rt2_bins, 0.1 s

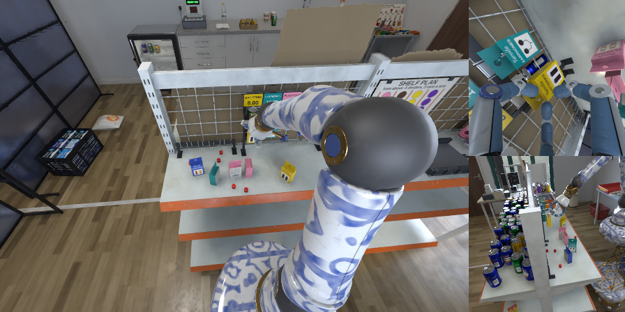R 592 -8 192, 64 -1 -76, -36 88 -32, 26, tips 0 -23 132, 17 10 131, -17 10 132. Base. Camera 19 142 682, 68 -8 -73, -11 -99 0

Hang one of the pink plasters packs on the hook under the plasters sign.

0 128 128 128 128 128 128 205 128 129 128 129 128 128 128 128 128 128 128 128
